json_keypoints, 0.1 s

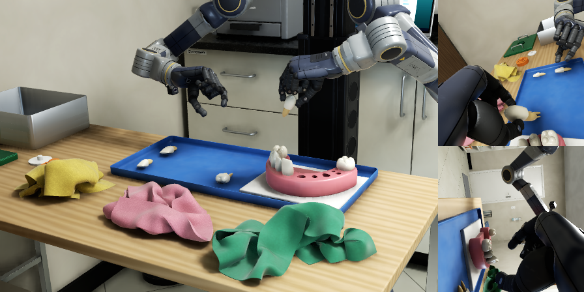R 413 -59 136, 44 68 -58, -59 71 38, 23, tips 15 21 124, 15 73 125, 7 44 74, -10 40 66, -22 40 59. L 462 185 198, -4 -46 -89, -47 79 -39, 9, tips 15 -30 124, 15 -64 125, 7 -45 63, -10 -43 56, -22 -41 51. Base. Camera 1629 818 560, -77 -55 -33, -57 82 -4
{"right": {"points": [360.8, -141.5, 206.0, 426.1, -74.6, 127.8, 400.7, -44.3, 144.2], "thumb": [14.5, 20.5, 124.3], "index": [14.9, 72.9, 125.1], "middle": [6.6, 43.9, 74.1], "ring": [-10.3, 40.5, 65.6], "little": [-21.5, 39.7, 58.6]}, "left": {"points": [466.2, 239.9, 304.9, 455.0, 196.2, 192.7, 468.9, 173.0, 204.2], "thumb": [15.2, -29.9, 123.6], "index": [15.2, -63.8, 125.0], "middle": [6.6, -44.8, 62.9], "ring": [-10.1, -43.0, 55.7], "little": [-21.8, -41.5, 50.8]}, "base": [0.0, 0.0, 0.000]}

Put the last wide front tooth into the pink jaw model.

{"right": {"points": [361.3, -161.2, 200.3, 431.9, -106.0, 117.7, 409.8, -72.7, 132.0], "thumb": [14.6, 20.4, 124.3], "index": [14.9, 72.8, 125.0], "middle": [6.6, 44.0, 74.3], "ring": [-10.3, 40.4, 65.8], "little": [-21.7, 39.6, 58.4]}, "left": {"points": [467.6, 252.5, 310.7, 466.1, 219.3, 195.0, 477.0, 203.6, 201.1], "thumb": [16.1, -39.0, 121.1], "index": [16.5, -55.1, 122.1], "middle": [6.6, -44.9, 62.9], "ring": [-10.2, -43.4, 55.5], "little": [-21.2, -40.7, 51.4]}, "base": [-0.2, 0.1, 0.000]}
